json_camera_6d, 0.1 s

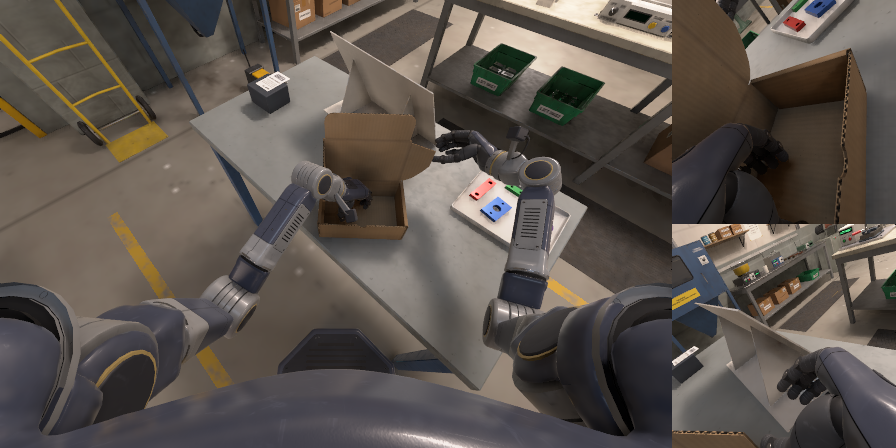R 275 -197 666, -81 -1 58, 33 -84 44, 46, tips 15 16 125, 21 78 125, 4 77 125, -12 78 122, -28 80 109. L 52 -38 730, 0 49 87, -81 51 -29, 65, tips 15 -7 125, 21 -86 125, 4 -87 125, -12 -87 121, -28 -89 109. Base. Head 0 60. Camera 1453, 0 -49 -87
{"right": {"position": [0.275, -0.197, 0.666], "rotation": [-0.483, -0.549, -0.682, 0.329, -0.836, 0.439], "gripper": 0.046, "thumb": [0.015, 0.016, 0.125], "index": [0.021, 0.078, 0.125], "middle": [0.004, 0.077, 0.125], "ring": [-0.012, 0.078, 0.122], "little": [-0.028, 0.080, 0.109]}, "left": {"position": [0.052, -0.038, 0.730], "rotation": [0.583, 0.707, -0.401, -0.813, 0.507, -0.288], "gripper": 0.065, "thumb": [0.015, -0.007, 0.125], "index": [0.021, -0.086, 0.125], "middle": [0.004, -0.087, 0.125], "ring": [-0.012, -0.087, 0.121], "little": [-0.028, -0.089, 0.109]}, "base": [0.000, 0.000, 0.000], "head": [0.001, 1.052]}

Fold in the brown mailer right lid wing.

{"right": {"position": [0.262, -0.206, 0.678], "rotation": [-0.386, -0.606, -0.696, 0.447, -0.782, 0.433], "gripper": 0.046, "thumb": [0.015, 0.016, 0.125], "index": [0.021, 0.077, 0.126], "middle": [0.004, 0.078, 0.125], "ring": [-0.012, 0.078, 0.122], "little": [-0.028, 0.080, 0.109]}, "left": {"position": [0.052, -0.030, 0.743], "rotation": [0.583, 0.706, -0.402, -0.812, 0.506, -0.290], "gripper": 0.065, "thumb": [0.015, -0.007, 0.125], "index": [0.021, -0.086, 0.125], "middle": [0.004, -0.086, 0.125], "ring": [-0.012, -0.087, 0.121], "little": [-0.028, -0.089, 0.110]}, "base": [0.000, 0.000, 0.000], "head": [0.001, 1.052]}
